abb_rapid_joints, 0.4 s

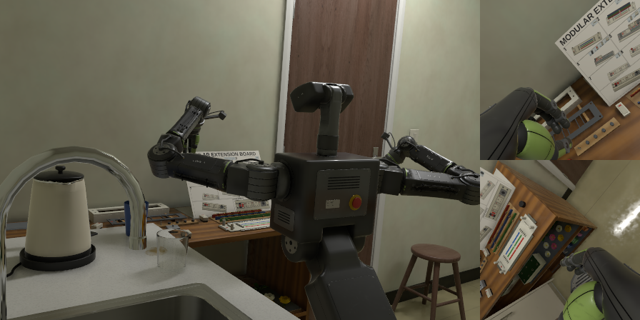R joints 97 126 -73 130 -46 79 -94, 238 -331 243, 14 95 -29, 50 -32 -80, 96, tips 15 -12 123, 21 106 124, 4 106 125, -13 107 122, -28 104 102. L joints 94 43 -59 93 67 -98 42, 551 227 282, 0 0 -100, -100 0 0, 11, tips 15 -34 124, 24 -60 126, 6 -60 125, -10 -40 66, -22 -39 60. Torso joints 351. Base. Camera -1102 906 534, 87 -47 -14, -47 -88 6
T_ROB_R: MoveAbsJ [97.1,125.9,-73.5,129.5,-46.3,78.8,-93.9], vmax, fine, tool0;
T_ROB_R: g_MoveTo 96.0;
T_ROB_R: Set_thumb [15.0,-12.1,123.1];
T_ROB_R: Set_index [21.1,105.7,124.2];
T_ROB_R: Set_middle [4.0,106.4,125.3];
T_ROB_R: Set_ring [-12.5,106.7,121.6];
T_ROB_R: Set_little [-28.1,104.4,102.2];
T_ROB_L: MoveAbsJ [94.0,42.9,-59.3,93.0,66.7,-97.6,42.1], vmax, fine, tool0;
T_ROB_L: g_MoveTo 11.0;
T_ROB_L: Set_thumb [15.1,-33.8,124.4];
T_ROB_L: Set_index [23.7,-59.5,125.7];
T_ROB_L: Set_middle [6.0,-60.1,125.4];
T_ROB_L: Set_ring [-10.2,-40.2,66.3];
T_ROB_L: Set_little [-21.6,-39.3,60.0];
Set_torso [350.6];
Set_base [0.0,0.0,0.0];

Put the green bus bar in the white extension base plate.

T_ROB_R: MoveAbsJ [97.1,126.0,-73.6,129.4,-46.3,78.9,-94.1], vmax, fine, tool0;
T_ROB_R: Set_thumb [14.9,-12.0,123.1];
T_ROB_R: Set_index [21.1,105.6,124.2];
T_ROB_R: Set_middle [3.9,106.3,125.3];
T_ROB_R: Set_ring [-12.6,106.7,121.6];
T_ROB_R: Set_little [-28.2,104.3,102.2];
T_ROB_L: MoveAbsJ [94.1,42.9,-59.3,93.1,66.7,-97.7,42.2], vmax, fine, tool0;
T_ROB_L: g_MoveTo 11.1;
T_ROB_L: Set_thumb [15.2,-33.7,124.4];
T_ROB_L: Set_index [23.7,-60.0,125.5];
T_ROB_L: Set_middle [6.8,-60.1,125.5];
T_ROB_L: Set_ring [-10.2,-40.2,66.5];
T_ROB_L: Set_little [-21.3,-38.9,59.7];
Set_base [68.4,71.2,-9.5];
